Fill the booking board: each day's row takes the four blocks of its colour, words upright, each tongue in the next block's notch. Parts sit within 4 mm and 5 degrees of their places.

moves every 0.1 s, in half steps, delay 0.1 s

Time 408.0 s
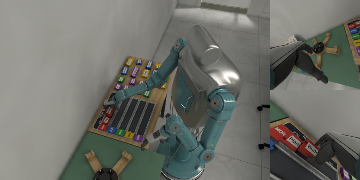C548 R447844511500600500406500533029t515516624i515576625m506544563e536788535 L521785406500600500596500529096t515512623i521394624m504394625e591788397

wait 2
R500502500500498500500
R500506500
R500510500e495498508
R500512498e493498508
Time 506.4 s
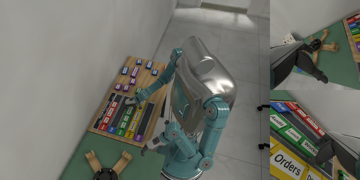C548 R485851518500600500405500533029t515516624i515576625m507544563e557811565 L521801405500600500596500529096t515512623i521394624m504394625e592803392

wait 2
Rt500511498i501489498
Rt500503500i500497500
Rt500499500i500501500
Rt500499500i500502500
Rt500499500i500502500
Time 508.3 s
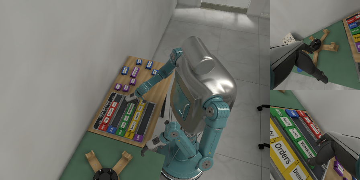C548 R487843521500600500400500497036t515512624i516581625m507544569e556805580 L521801405500600500596500529096t515512623i521394624m504394625e592803392

R508490527498424498500
R510494527498424500500
R510498529498424500500
R510500531498424498500
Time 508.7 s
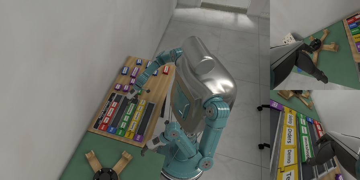C548 R489841526500600501416500445035t515512624i515581625m507543574e550788600 L521801405500600500596500529096t515512623i521394624m504394625e592803392

R508500533500424498500
R508500535500426500500
R508500537498426500500
R510500537498424500500
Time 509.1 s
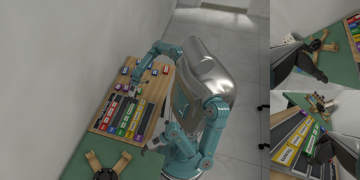C548 R491841533500600501457501410035t515512624i515581625m507543574e542770608 L521801405500600500596500529096t515512623i521394624m504394625e592803392

R512500535498424500500
R514498535498422500500
R514498537500422500500
R514502539500422500500
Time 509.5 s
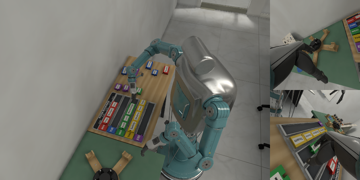C548 R493841541500600500510500401035t515512624i515581625m507543574e539769607 L521801405500600500596500529096t515512623i521394624m504394625e592803392

R515504543500424498500
R515506549500424500500
R516510555502424500500
R520516557502424500500
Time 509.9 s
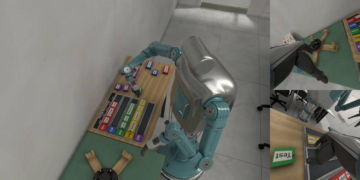C548 R496841550500600499561499421035t515512624i515581625m507543574e535772603 L521801405500600500596500529096t515512623i521394624m504394625e592803392

R522520562502430500500
R522522562502440500500
R517520553502456500500
R512516539502472500500
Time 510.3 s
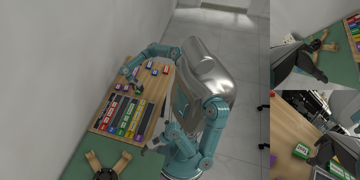C548 R501845564500600500593500464035t515512624i515581625m507543574e533772602 L521801405500600500596500529096t515512623i521394624m504394625e592803392

R507510520502486500500
hold
hold
hold
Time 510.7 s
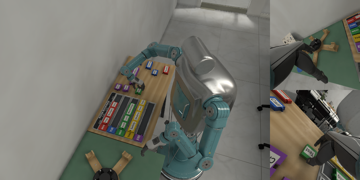C548 R503847568500600500596500473035t515512624i515581625m507543574e533772602 L521801405500600500596500529096t515512623i521394624m504394625e592803392

R498506500
R498514498
R500520498
R500520500
R500518500
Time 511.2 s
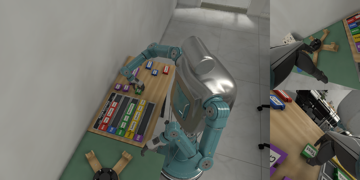C548 R502850568500600500596500472035t515512624i515581625m507543574e533773601 L521801405500600500596500529096t515512623i521394624m504394625e592803392

R500516500
R500510500
R500504500
hold
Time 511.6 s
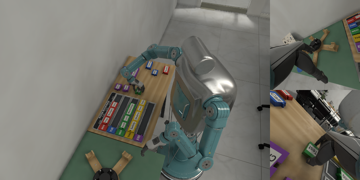C548 R502853568500600500596500472035t515512624i515581625m507543574e533775600 L521801405500600500596500529096t515512623i521394624m504394625e592803392

hold
Rt500505500i500495500
hold
Ri500495500
Rt500501500i501499500
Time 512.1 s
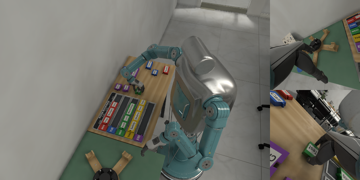C548 R502853568500600500596500472031t515515624i515578625m507543574e533775600 L521801405500600500596500529096t515512623i521394624m504394625e592803392

Rt500506499i501494499m500500499
Rt501512498i502488498m500500497
Rt501515498i501485498
Rm500500497
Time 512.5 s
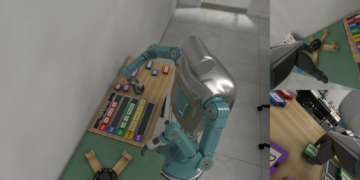C548 R502853568500600500596500472029t515516624i516577625m507543573e533775600 L521801405500600500596500529096t515512623i521394624m504394625e592803392

R500488500t501515498i501485498m500500497
R500466500m500500497
R498454494498502502500m500500497
R495458482
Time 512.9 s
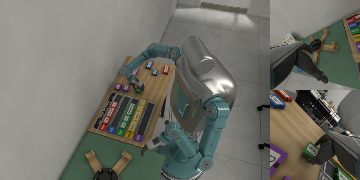C548 R502848568500600500596500472029t515517624i515576625m507543569e533774601 L521801405500600500596500529096t515512623i521394624m504394625e592803392

R487466457500502500500m500500497
R477470428500504498500
R472482410500504498500m500500497
R470500404500504500500
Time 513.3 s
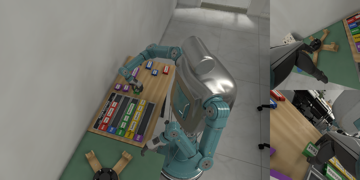C548 R499841557500600500595500470029t515517624i515576625m507543566e530774599 L521801405500600500596500529096t515512623i521394624m504394625e592803392

R475512414500504500500
R482514437500504500500m500501498
R488510463
R495504484
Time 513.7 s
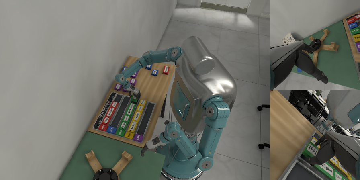C548 R494843541500600500595500467029t515517624i515576625m507544563e524781587 L521801405500600500596500529096t515512623i521394624m504394625e592803392

hold
hold
hold
R500502502
R500506502
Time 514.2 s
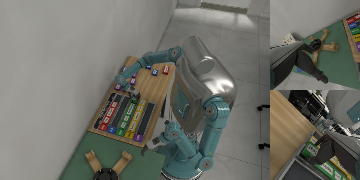C548 R494844540500600500595500467029t515517624i515576625m507544563e523781586 L521801405500600500596500529096t515512623i521394624m504394625e592803392

R500508502
R500510500
R500512500
R500512500
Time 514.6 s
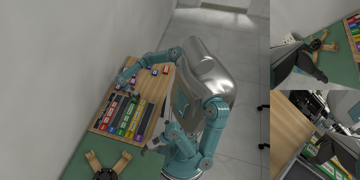C548 R494845540500600500595500467029t515517624i515576625m507544563e523782585 L521801405500600500596500529096t515512623i521394624m504394625e592803392

R500510500
R500510498
R500512498
R498512498
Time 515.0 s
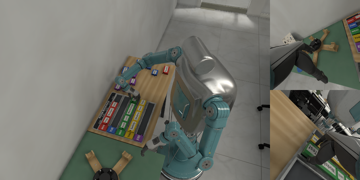C548 R494848540500600500595500467029t515517624i515576625m507544563e523783584 L521801405500600500596500529096t515512623i521394624m504394625e592803392

R498512498
R500512498
R500512500
R500508500
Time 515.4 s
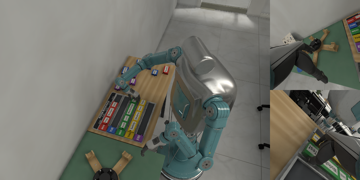C548 R494850539500600500595500467029t515517624i515576625m507544563e523784583 L521801405500600500596500529096t515512623i521394624m504394625e592803392

hold
R500502500
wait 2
Rt501511499i501489499
Rt500503500i500497500
Rt500499500i500501500
Rt500499500i500502500
Rt500499500i500502500
Rt500498500i500503500
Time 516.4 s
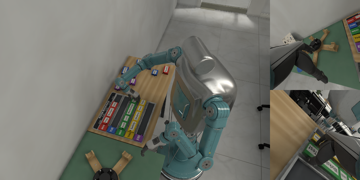C548 R493851539500600500595500467032t515514625i515578625m507544563e523784583 L521801405500600500596500529096t515512623i521394624m504394625e592803392

Rt500497500i500503500
Ri500504500
R500496500
R500476500i500501500
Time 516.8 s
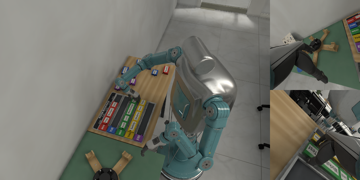C548 R494851539500600500595500467035t515513624i515581625m507544563e523784583 L521801405500600500596500529096t515512623i521394624m504394625e592803392

R500460500
R500468502t500501500m500499505
Rt500501500m500498507
R500498500500502500500m500498507
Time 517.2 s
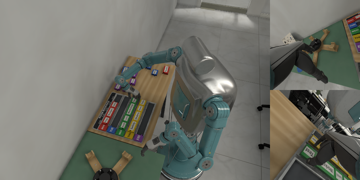C548 R494845540500600500595500467036t515512625i515581625m507544565e523782585 L521801405500600500596500529096t515512623i521394624m504394625e592803392

Rm500500506
Rm499501505
hold
Re509520491
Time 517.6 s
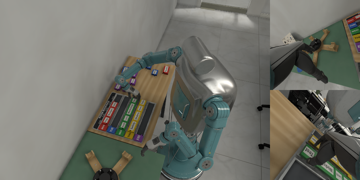C548 R494845540500600500594501467035t515512625i515581625m506543573e523782585 L521801405500600500596500529096t515512623i521394624m504394625e592803392

Re517534481
R500502498e522540477
Re520536475
Re520536473
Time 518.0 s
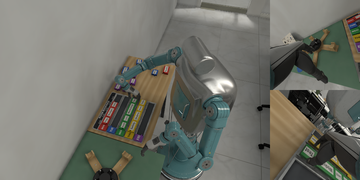C548 R494845539500600500594500467035t515512625i515581625m506543574e526787582 L521801405500600500596500529096t515512623i521394624m504394625e592803392

Re518530475
R500500500
hold
hold
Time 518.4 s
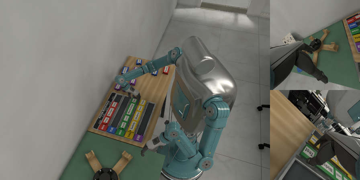C548 R494845539500600500594500467035t515512625i515581625m506543574e529793578 L521801405500600500596500529096t515512623i521394624m504394625e592803392

R509488515500512500500
R522478531500528500500e528482560
R541478553500550500500e552462600
R554484568498564500500
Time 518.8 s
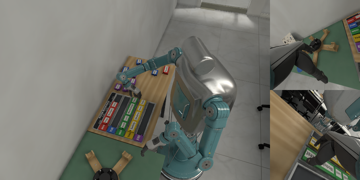C548 R497842544499600500589501454035t515512625i515581625m506543574e532792583 L521801405500600500596500529096t515512623i521394624m504394625e592803392

R559490574498570500500e604460599
R557496572498570498500e613462581
R556500570498570498500e623478554
R555500572500568498500e632490533
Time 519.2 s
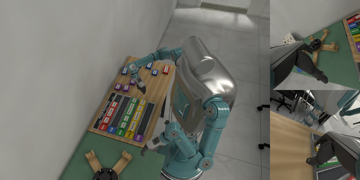C548 R510840560500600499550500413035t515512625i515581625m506543574e558782606 L521801405500600500596500529096t515512623i521394624m504394625e592803392

R557502576500570500500e639492515
R559502578502572500500e640492499
R559500578502572498500
R559500578500572498500
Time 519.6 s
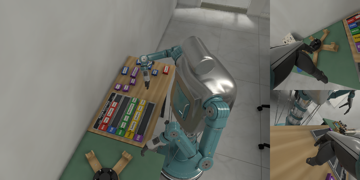C548 R521841574499600500507500400035t515512625i515581625m506543574e580781608 L521801405500600500596500529096t515512623i521394624m504394625e592803392

R559500578500572500500
R559500576502572500500
R559500576502572500500e594502436
R557500576500572500500e579514425
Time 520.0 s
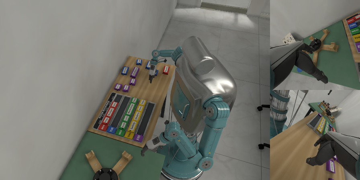C548 R533840590500600500455500410035t515512625i515581625m506543574e606780599 L521801405500600500596500529096t515512623i521394624m504394625e592803392

R559502576500572500500e563522418
R559502576500572498500e551514427
R557502574500572498500
R557504574502572498500
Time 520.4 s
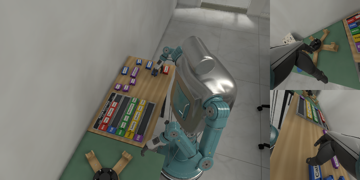C548 R546840606500600499416499446035t515512625i515581625m506543574e620783583 L521801405500600500596500529096t515512623i521394624m504394625e592803392

R557510576502572500500
R557516576502572500500
R554522570500568500500
R548524563500560500500
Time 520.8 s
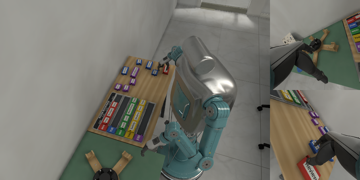C548 R559843624500600500400500501035t515512625i515581625m506543574e626784572 L521801405500600500596500529096t515512623i521394624m504394625e592802392

R537522548502546500500
R526516532502532500500
R513510515500516500500
R504504504
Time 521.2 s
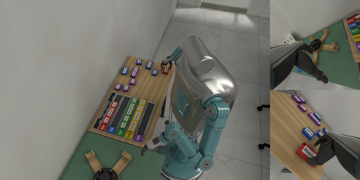C548 R565847631499600500403500526035t515512625i515581625m506543574e626785569 L521801405500600500596500529096t515512623i521394624m504394625e592802392

hold
R500500500502500498500
R500500500
R500500500500500500500
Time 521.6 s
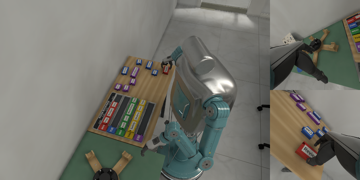C548 R565847631500600500404500526035t515512625i515581625m506543574e626785568 L521801405500600500596500529096t515512623i521394624m504394625e592802392

hold
hold
R500508498
R500514498
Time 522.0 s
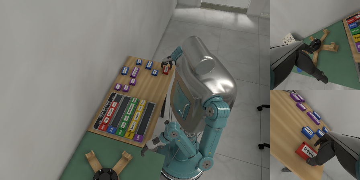C548 R565848631500600500404500526035t515512625i515581625m506543574e626786568 L521801405500600500596500529096t515512623i521394624m504394625e592802392

R500520498
R500520500
R500518500
R500516500
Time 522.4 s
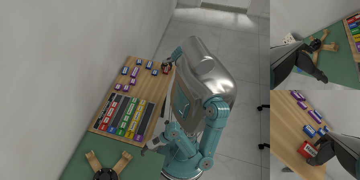C548 R565851631500600500404500526035t515512625i515581625m506543574e625787568 L521801405500600500596500529096t515512623i521394624m504394625e592802392

R500510500
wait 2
Rt500503500i500497500
Rt500505500i500495500
Ri500495500
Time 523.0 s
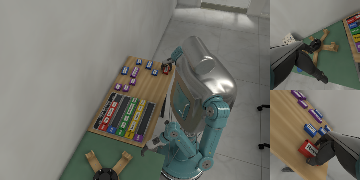C548 R565853631500600500404500526034t515514625i515580625m506543574e624788568 L521801405500600500596500529096t515512623i521394624m504394625e592802392

Rt500504500i500495500
Ri501497500
Rt500508499i501491499m501500498
Rt501514498i502486498m501500497
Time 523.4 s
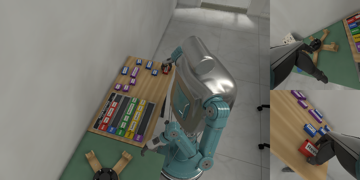C548 R565853631500600500404500526030t515516625i515577626m506543574e624788568 L521801405500600500596500529096t515512623i521394624m504394625e592802392

Rt501515497i501485497
R500496500t501516497i501484497m500500497
R500478500t501516497m500500497
R498456500m500500497
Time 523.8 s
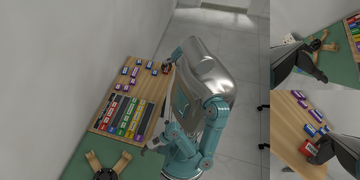C548 R565852631500600500404500526028t515517624i515576625m507543570e624788568 L521801405500600500596500529096t515512623i521394624m504394625e592802392

R482450497m500500497
R458456491
R419466483500502500500m500500497e481514519
R387476475e462528528
